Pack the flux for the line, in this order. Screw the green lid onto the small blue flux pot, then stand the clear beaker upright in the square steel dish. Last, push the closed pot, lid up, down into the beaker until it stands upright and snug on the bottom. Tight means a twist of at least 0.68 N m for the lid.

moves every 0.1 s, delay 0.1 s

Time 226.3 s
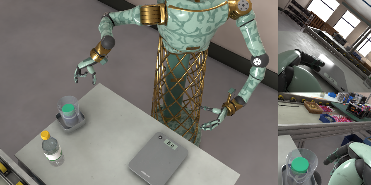C551 R442739463495591460401500511041t513503604i513576605m505537563e465713533 L568773441400507507507498600081t513511603i517411604m503411605e625724479

hold
hold
hold
hold
hold
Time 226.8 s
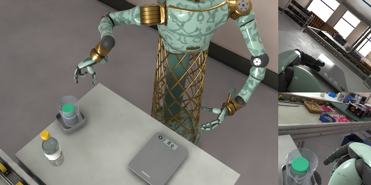C551 R442739462495591460401500511041t513503604i513576605m505537563e465713533 L568773441400507507507498600081t513511603i517411604m503411605e625724479

hold
hold
hold
hold
hold
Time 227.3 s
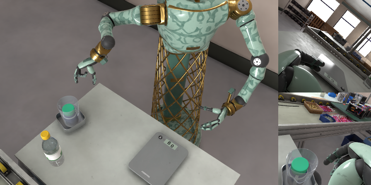C551 R442739462495591460401500511041t513503604i513576605m505537563e465713533 L568773441400507507507498600081t513511603i517411604m503411605e625724479

done
